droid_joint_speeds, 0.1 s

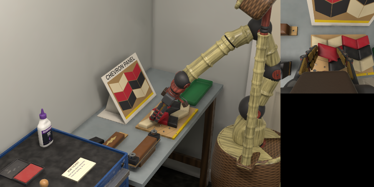R joints -35 -21 35 118 -41 32 63, 455 178 82, 49 -8 -87, 4 -99 12, 73. Torso joints 26. Camera -486 1854 1268, 47 -74 -49, -85 -53 0

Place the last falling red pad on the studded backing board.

[-0.24, 0.05, 0.07, -0.09, -0.09, 0.12, 0.26, 0.53, 0.000]
